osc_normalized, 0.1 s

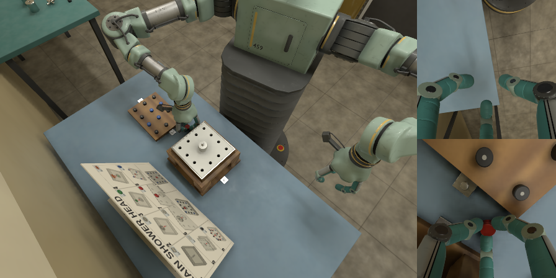R 373 -181 15, 0 0 -100, -100 8 0, 15, tips 0 -14 146, 14 8 146, -14 8 146. L 371 345 169, 0 0 -100, -100 -7 0, 39, tips 0 27 146, 24 -14 147, -24 -14 147. Base. Camera 744 160 818, -40 -26 -88, -52 85 -1

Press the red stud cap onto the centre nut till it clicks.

[-0.001, 0.001, 0.003, 0.000, 0.000, 0.000, 1.00, 0.000, 0.000, 0.000, 0.000, 0.000, 0.000, 0.000, 0.000, 0.000, 0.000, 0.000, 0.000, 0.000, 0.000, 0.000, 0.44, 0.000, 0.000, 0.000, 0.000, 0.000, 0.000, 0.000, 0.000, 0.000, 0.000, 0.000, 0.000]
